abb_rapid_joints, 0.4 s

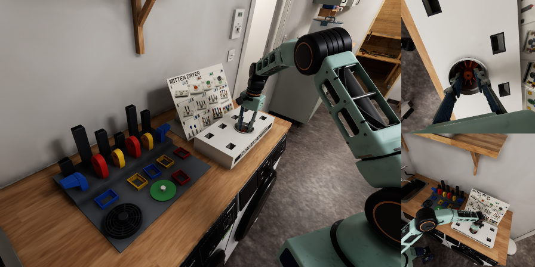R joints -8 52 -19 72 18 58 42, 646 -34 73, 1 0 -100, 82 57 1, 35. Torso joints 424. Base. Camera -52 450 604, 76 -29 -58, -29 -95 9
MoveAbsJ [-7.5,52.4,-18.9,71.8,17.8,58.0,41.5], vmax, fine, tool0;
g_MoveTo 34.8;
Set_torso [424.4];
Set_base [0.0,0.0,0.0];

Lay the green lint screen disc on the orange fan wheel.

MoveAbsJ [-8.6,48.6,-19.6,71.8,16.9,61.7,42.7], vmax, fine, tool0;
g_MoveTo 39.8;
Set_base [-0.1,-0.1,0.0];
